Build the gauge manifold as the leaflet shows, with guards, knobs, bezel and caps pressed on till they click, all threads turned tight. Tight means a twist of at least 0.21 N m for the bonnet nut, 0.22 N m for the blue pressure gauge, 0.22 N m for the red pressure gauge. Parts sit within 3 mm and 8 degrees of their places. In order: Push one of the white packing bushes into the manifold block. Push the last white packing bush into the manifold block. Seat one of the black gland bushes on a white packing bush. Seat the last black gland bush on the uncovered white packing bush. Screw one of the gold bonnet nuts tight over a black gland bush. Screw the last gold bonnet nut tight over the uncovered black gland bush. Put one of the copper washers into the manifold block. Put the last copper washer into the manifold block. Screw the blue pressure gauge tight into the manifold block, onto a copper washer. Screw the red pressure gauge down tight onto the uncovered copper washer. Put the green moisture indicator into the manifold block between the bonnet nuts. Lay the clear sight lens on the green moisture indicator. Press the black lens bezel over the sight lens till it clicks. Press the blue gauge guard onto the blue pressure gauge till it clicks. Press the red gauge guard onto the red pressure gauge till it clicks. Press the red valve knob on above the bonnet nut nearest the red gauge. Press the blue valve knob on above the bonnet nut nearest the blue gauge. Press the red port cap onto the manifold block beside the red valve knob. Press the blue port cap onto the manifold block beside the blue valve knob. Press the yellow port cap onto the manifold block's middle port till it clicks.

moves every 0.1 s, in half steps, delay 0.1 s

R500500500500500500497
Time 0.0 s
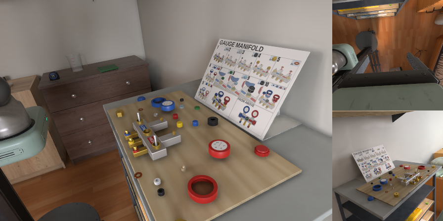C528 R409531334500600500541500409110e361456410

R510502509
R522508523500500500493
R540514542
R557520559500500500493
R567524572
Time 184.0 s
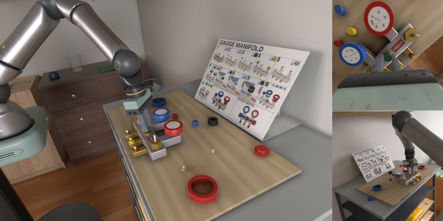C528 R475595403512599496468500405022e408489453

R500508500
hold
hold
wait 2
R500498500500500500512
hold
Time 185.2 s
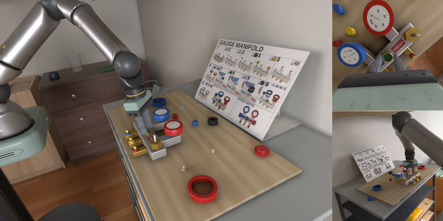C528 R475594403512599496468500405034e407489453

R518454533500496502500
R532454557501494504500e488506526
R544474578501494506500e499522533
R550492589501494506503e511530531
R552500593503492506500e515536528
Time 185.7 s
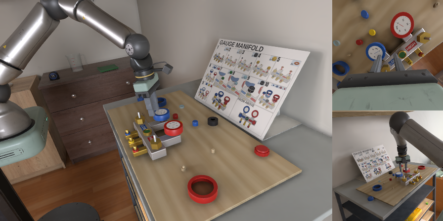C528 R486585422508600498473500404037e406492459

R552502593503492506500
R552510593501494504500
R552520591501494504500
R549536587503492504500
R546548579503492504500
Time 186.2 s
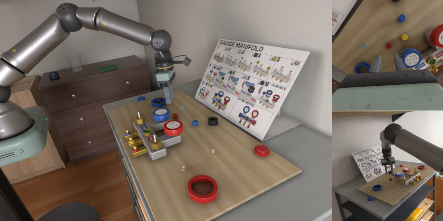C528 R499590445503600499480500402037e413505465

R541552574503494504500
R538550569503496504500
R529542550500496502500
R517530528e515538504
R506516513e509518503
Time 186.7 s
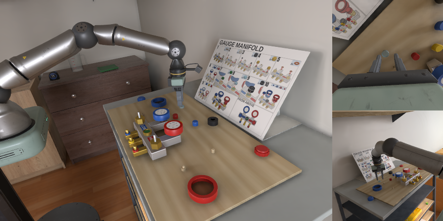C528 R508602461500600499484499401037e420521465

R503506504502500500500e502506502
hold
hold
hold
R500510500
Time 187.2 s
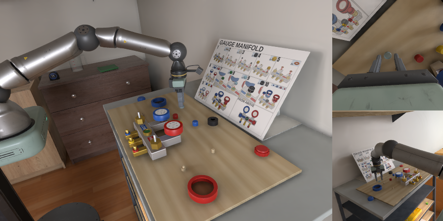C528 R508603461500600500484500401037e420521465

R500520500
hold
R500504500500500500481
R500500500
hold
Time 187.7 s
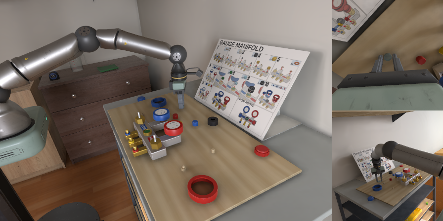C528 R508605461500600500484500401022e421523465

hold
R500498498
R494484489500500500495
R485466474
R471452448
R457442426
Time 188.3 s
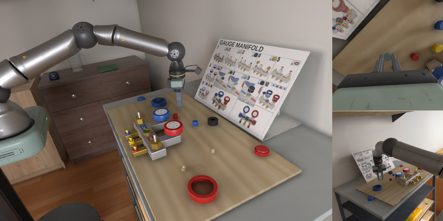C528 R503597453500600500484500401021e418515465

R449438415
R448440409e469434485
R445456404
R442474400
R442488396
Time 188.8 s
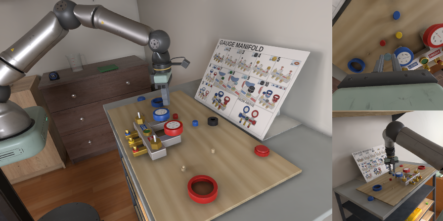C528 R490586429501600501484501401021e410496459

R442500396e491466469
R443516404e497480472
R449530413
R465536435
R479532463
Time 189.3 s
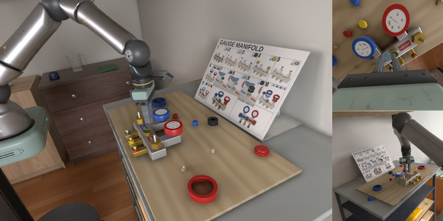C528 R476591405500600501484501401021e410491451

R491520485
hold
R500500500
R500500502
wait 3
R500504500
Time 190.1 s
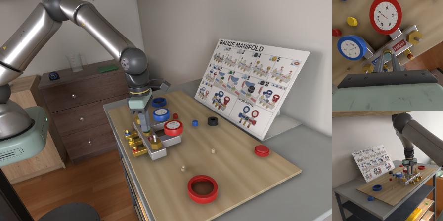C528 R474593403500600500484500401021e411491450

R500510500
R500512500
R500510500
R500506500
R500504500
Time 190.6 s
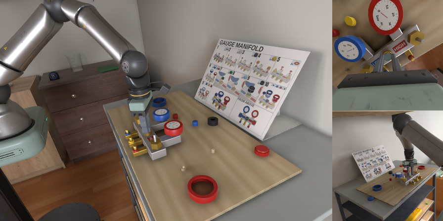C528 R474596403500600500484500401021e411492450

hold
hold
R500500500
R500498500500500500512
hold
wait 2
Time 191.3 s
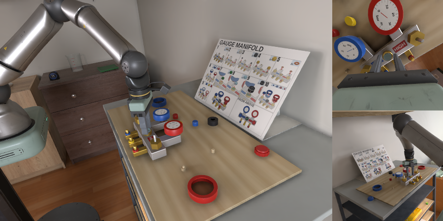C528 R474596403500600500484500401033e411492450

R502498502
R507482503
R519466505500500498504
R549458514499500494500
R581460523499500492504e515520506
R598476528498500490500e529538505
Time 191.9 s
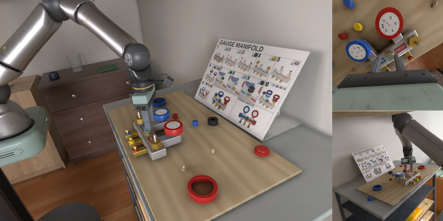C528 R485587406504600499484500401041e412493450

R607494530498500488504e536548498
R609504532498500486500e541554491
R609512532498500486504e542560487
R607526530498500486500e546570482
R604538529500500488503e547580476
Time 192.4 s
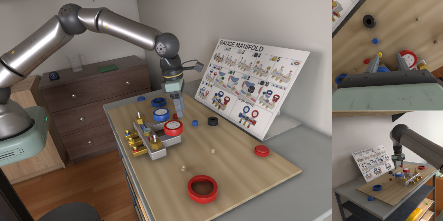C528 R512588414514599497484499401049e424509448

R598542528500500488500e546584470
R592540525498500488500
R570534518498500490500
R545526513501500492500
R523514506
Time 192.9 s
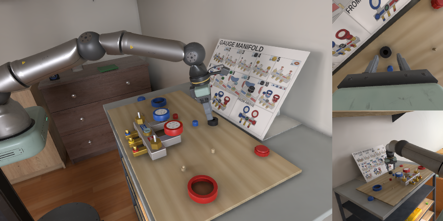C528 R536598421523597496484500401052e434530438

hold
hold
hold
hold
hold
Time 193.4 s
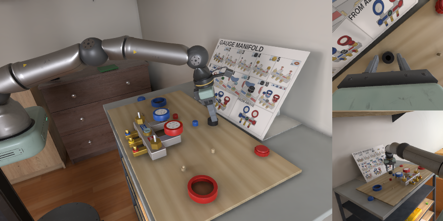C528 R537599421524597496484500401052e434531438

R500512500
R500524498
R500528498
R500524498
R500514500
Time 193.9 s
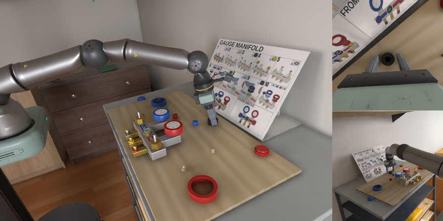C528 R537604421524597496484500401052e435533438

R500504500500500500476
hold
hold
hold
R498498500
R489484498
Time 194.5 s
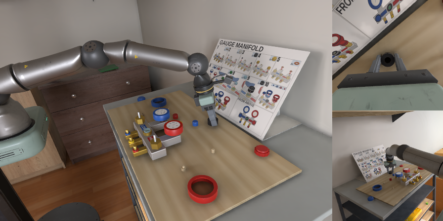C528 R537605421524597496484500401038e434533438

R477468494
R451454484
R425448476e454404550
R408442473e445400548
R404444472
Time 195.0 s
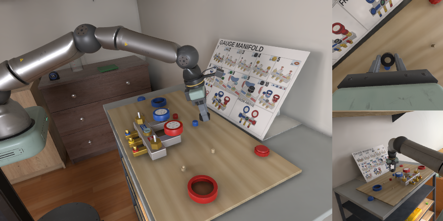C528 R524594417525597497484501401038e425512448

R402456470
R397468469
R393482468e441428510
R393496466e444438505
R397514469e455448496
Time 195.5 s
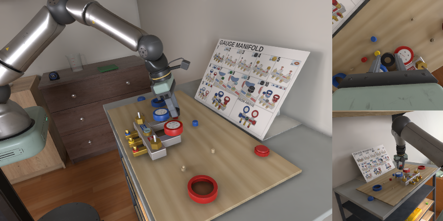C528 R492585408525597497484500401038e408489452

R408526471e466460490
R434530479
R459526487
R481516493
hold
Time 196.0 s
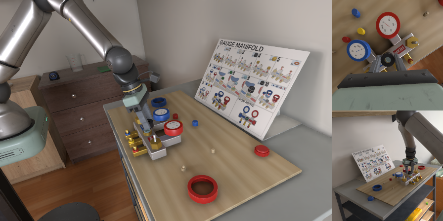C528 R476592403524597496484500401038e403482449

hold
hold
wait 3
R500508500
R500518500
R500520498
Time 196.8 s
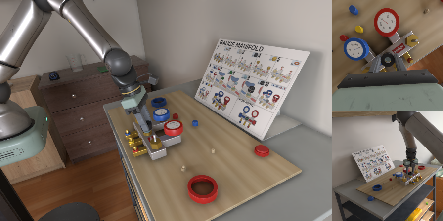C528 R476593403524597496484500401038e404483449

R500516498
R500510500
hold
hold
hold
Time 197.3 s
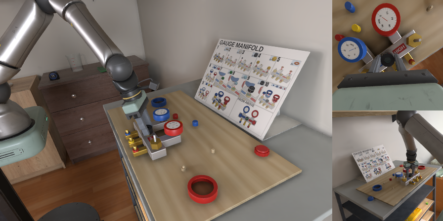C528 R476596402524597496484500401038e405484448

R500504500
R500510500
R500516500
R500520500
R500526500
R500530500
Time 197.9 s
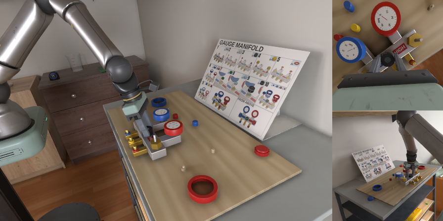C528 R476597403524597496484500401038e406485448

R500532500
hold
hold
R500516500
R500502500500500502516
R500498500
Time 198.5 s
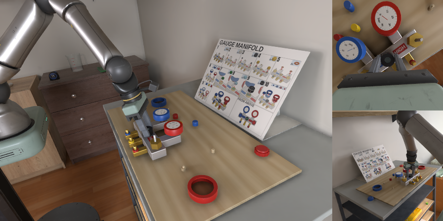C528 R476597403525597496484500401041e405484448

hold
hold
R500496500
R500478500e491496510
R501460506500500500504
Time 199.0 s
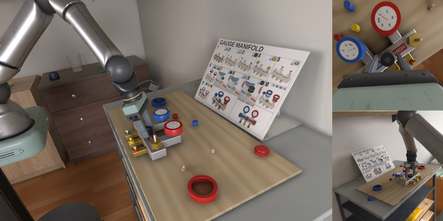C528 R476595402524597496484500401054e404484449

R502452538501498504500
R506454570501496508508
R508474596500494510500
R508494608500494510506
R509502614502494510500e485524555
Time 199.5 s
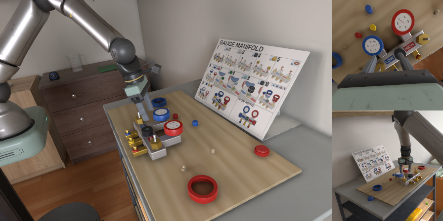C528 R477586419518598497487500401070e397483459

R507504612502494510505e491528552
R507512610502494512500e496530547
R508520608502494512506
R508530608502494510500
R508536606502494510505
